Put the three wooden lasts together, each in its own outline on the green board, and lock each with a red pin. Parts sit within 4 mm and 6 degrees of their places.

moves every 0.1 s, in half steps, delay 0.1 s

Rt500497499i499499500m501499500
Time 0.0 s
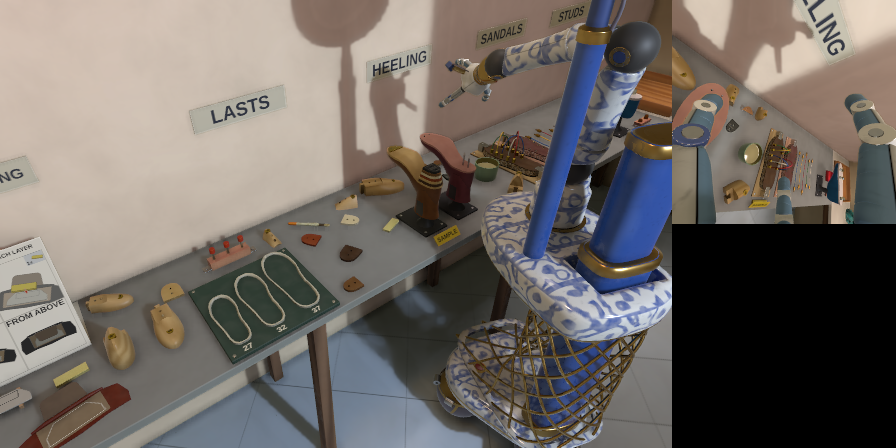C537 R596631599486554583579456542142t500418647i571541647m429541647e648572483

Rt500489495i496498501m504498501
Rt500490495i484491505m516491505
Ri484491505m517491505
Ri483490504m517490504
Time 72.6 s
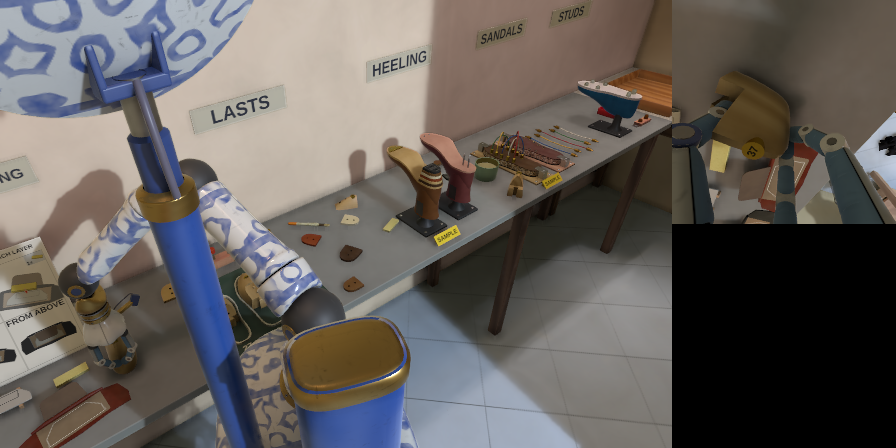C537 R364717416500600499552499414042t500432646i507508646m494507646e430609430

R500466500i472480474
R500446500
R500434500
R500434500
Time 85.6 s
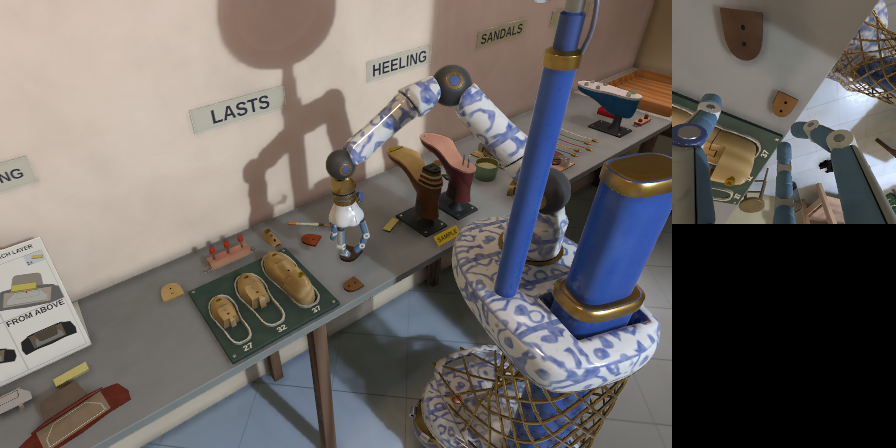C537 R505698489506599491557490419062t500417646i515509646m485509646e567599517

B523442501
B521447501
B518452501
B515459500
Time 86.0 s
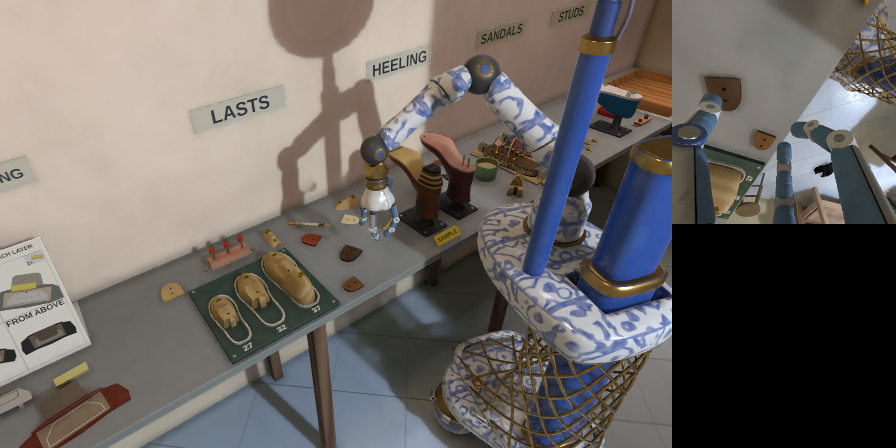C537 R526698505505599491557490419062t500417646i515509646m485509646e589599533

B512469500
B509479500
B505489501
hold
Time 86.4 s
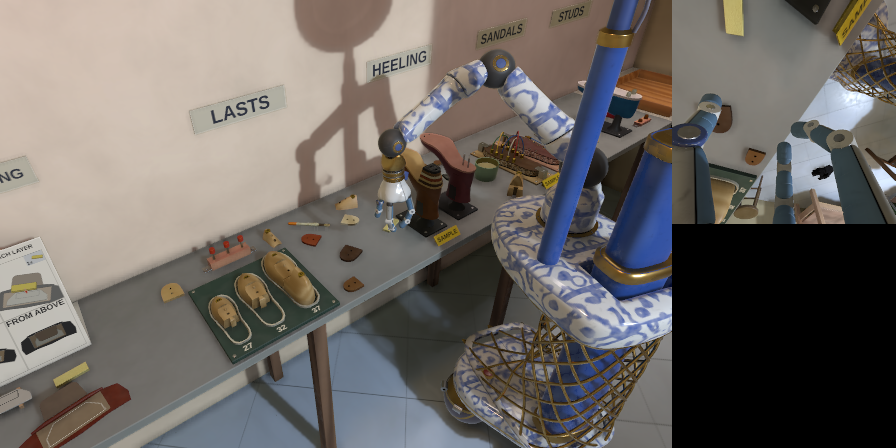C537 R537698513505599491558490419062t500417646i515509646m485509646e601599543

hold
hold
hold
hold
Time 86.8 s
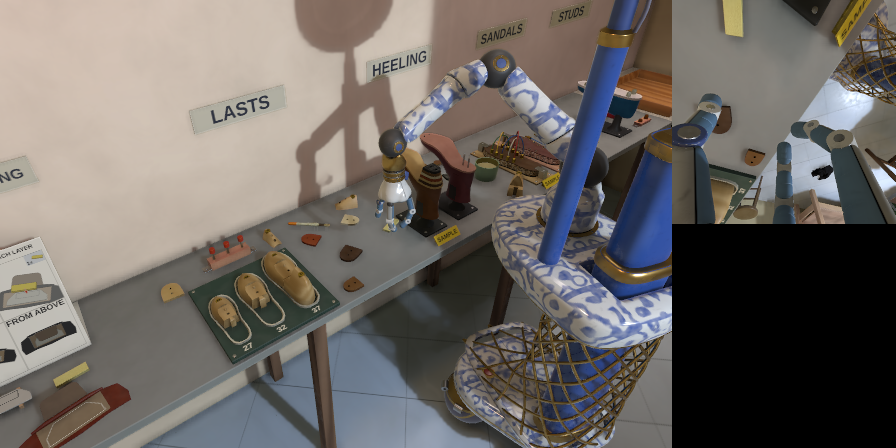C537 R537698513505599491558490419062t500417646i515509646m485509646e601599543

hold
R500480500500502500500
R500456500500506500500
R500436500500508500500
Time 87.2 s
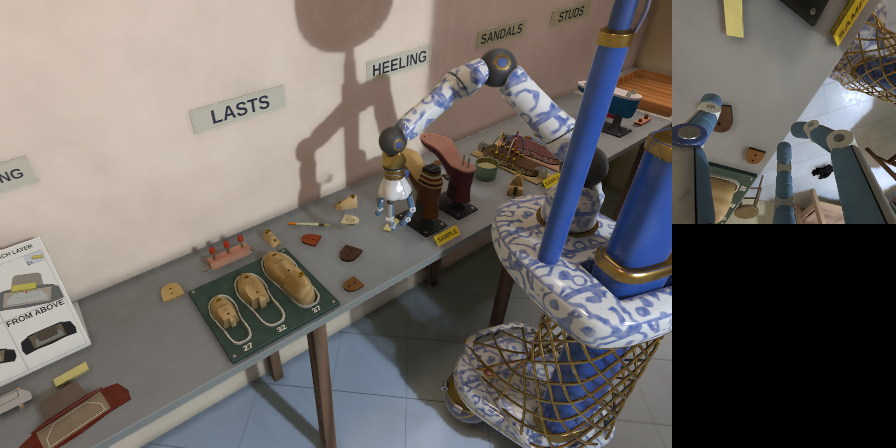C537 R537695513505599491557490418062t500417646i515509646m485509646e602598543

R500422500500510500500
R500404504502514499500
R502390511502520499500
R503392533502522499500
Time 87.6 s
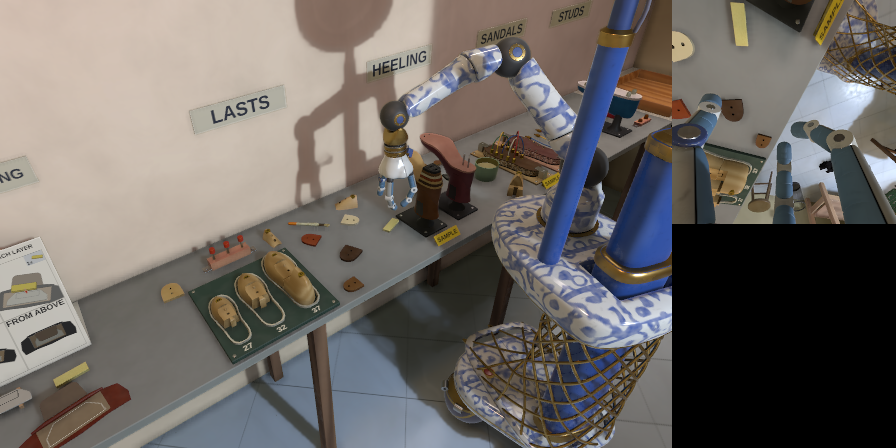C537 R537677514504600492549491413062t500417646i515509646m485509646e608591540

R505402560502524499500
R508434590502526499500
R511466611502528499500
R511492623502530499500
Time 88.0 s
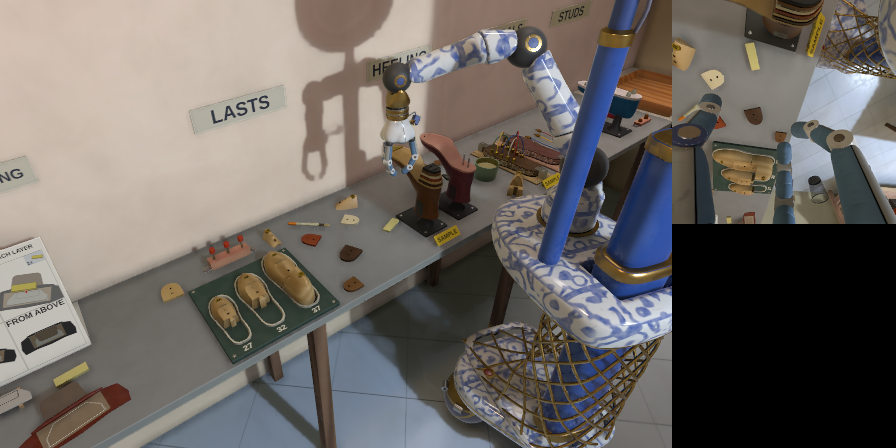C537 R538659528503600492531492405062t500417646i515509646m485509646e616585539

R512506625502532499500
R512512625502532499500
R512512625502532499500
R513512626503532501500
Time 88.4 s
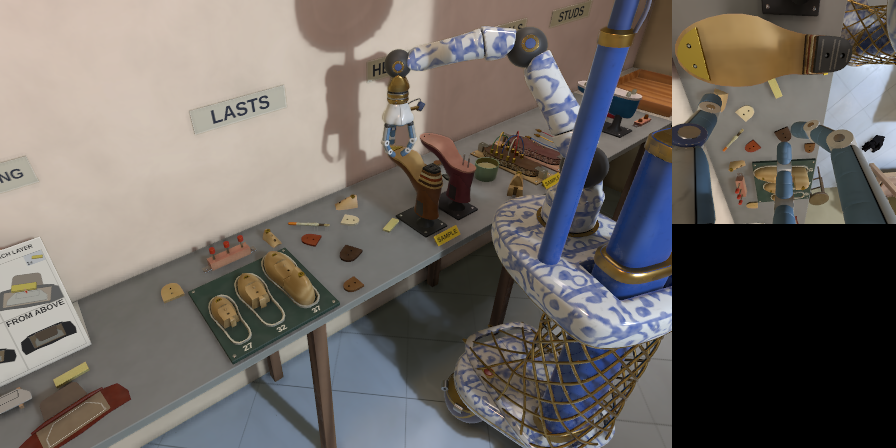C537 R541660556501600492508492401062t500417646i515509646m485509646e620587546

R516514623503534501500
R522514621503534501500
R528514620503534501500
R536514618503534501500
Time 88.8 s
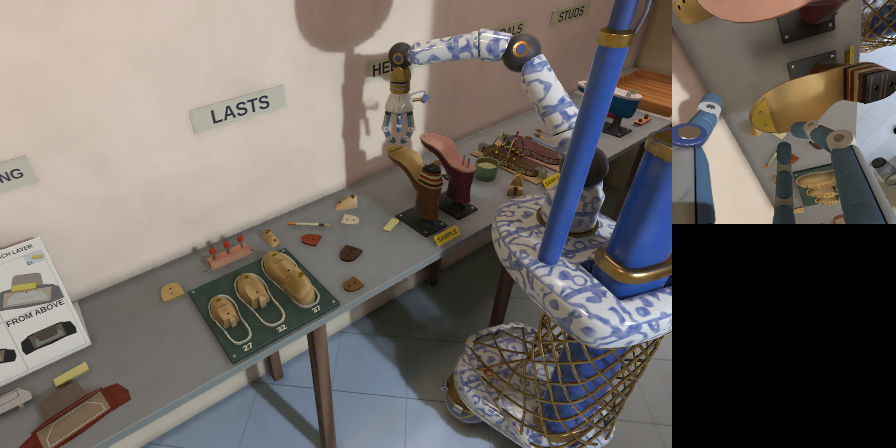C537 R545663583499600493482493402062t500417646i515509646m485509646e620593555

R544514616500534500500
R552516613500532500500
R557518610503532501500
R559520607503532501500
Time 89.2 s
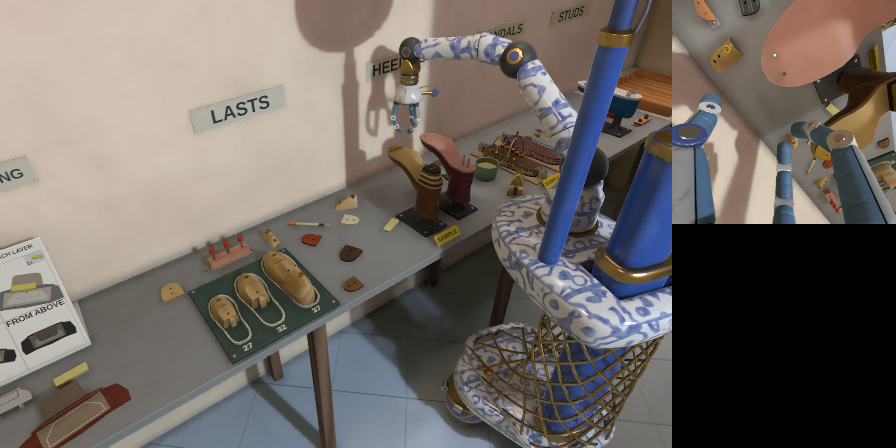C537 R555666608497600493458492409062t500417646i515509646m485509646e622600563

R559526602501530502500
R556546597500528500500
R549568585500528500500
R535592561500526500500
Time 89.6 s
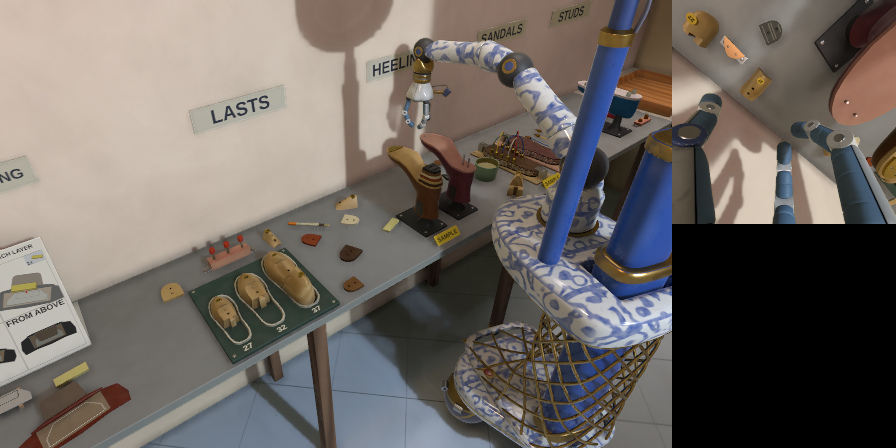C537 R568674630495600493439492421062t500417646i515509646m485509646e625610572

R521608536502524499500
R509608516503520501500
R503600505501516502500
R502584499500514500500
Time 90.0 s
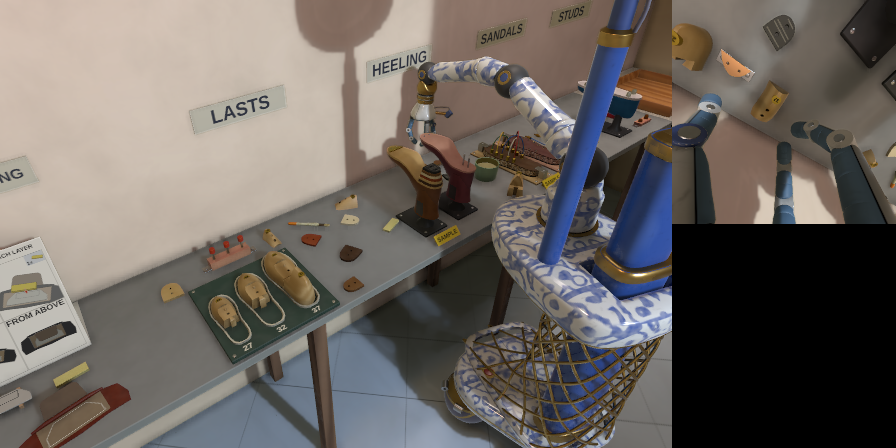C537 R572697637494600494426491433062t500417646i515509646m485509646e626620578

R499570498500510500500
R499552498501506502500e506522510
R500538500501504502500
R502520499
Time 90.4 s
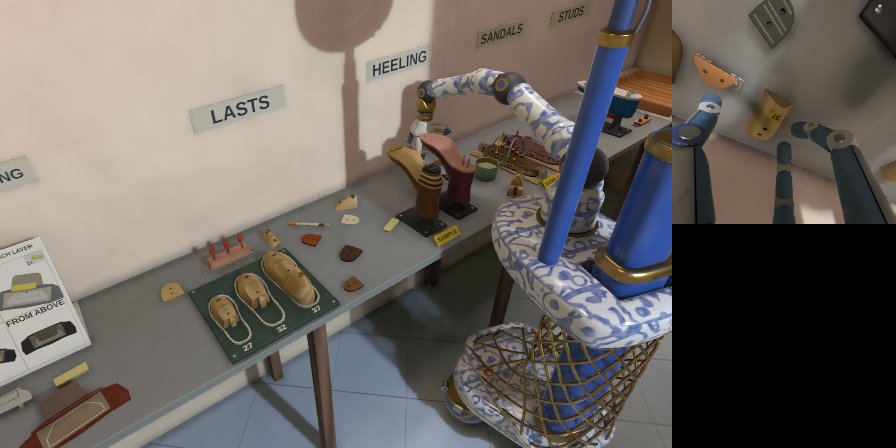C537 R572711637493600494422491438062t500417646i515509646m485509646e627627580

R501506497502502499500
hold
R500498500500500500500
hold
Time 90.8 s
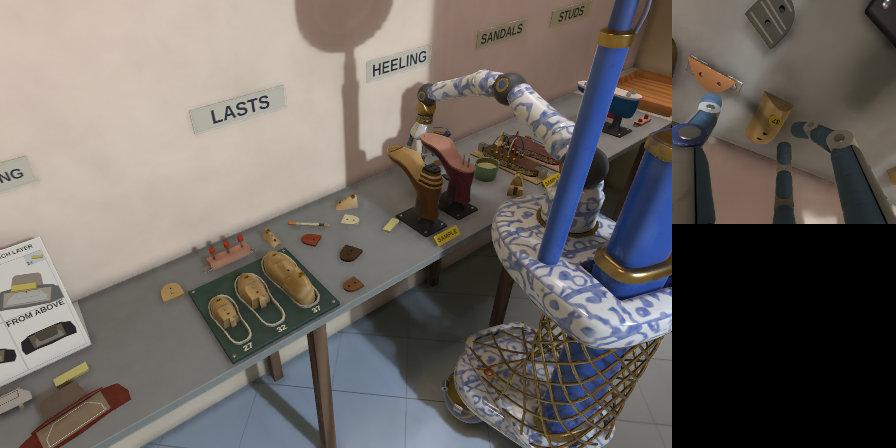C537 R572713637493600495421491439062t500417646i515509646m485509646e627627581

R500500500t500508500
Rt500509501
Rt500510501
Rt500512500
